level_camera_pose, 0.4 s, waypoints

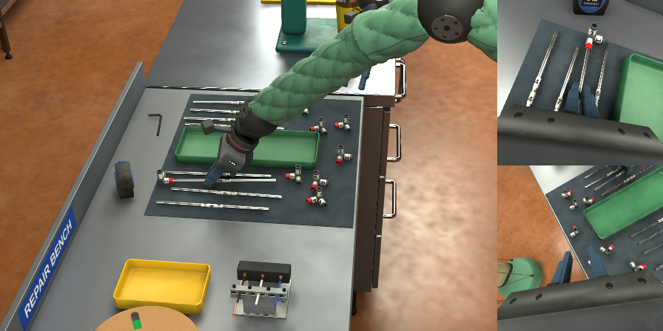R 201 967 1605, -28 78 -57, -90 0 44, 30. L -137 1092 1419, -57 82 3, 7 1 100, 7. Camera 1990, -3 60 80, 100 5 0
R550742651472578443410500544030 L466773605443582503507501600007

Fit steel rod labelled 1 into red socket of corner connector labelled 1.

L466773605443582503507500600022
